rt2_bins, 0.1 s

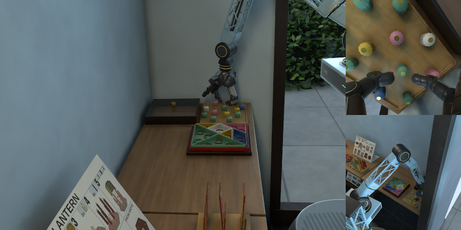R 558 -359 843, 5 -7 -100, 57 -82 8, 33, tips 0 -30 158, 30 123 159, 0 26 160, -30 125 157. Base. Camera 762 1536 1551, 3 -93 -37, -100 0 -6

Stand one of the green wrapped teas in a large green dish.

0 128 128 124 128 128 128 205 128 130 128 128 128 128 128 125 128 128 128 128 128 128 128
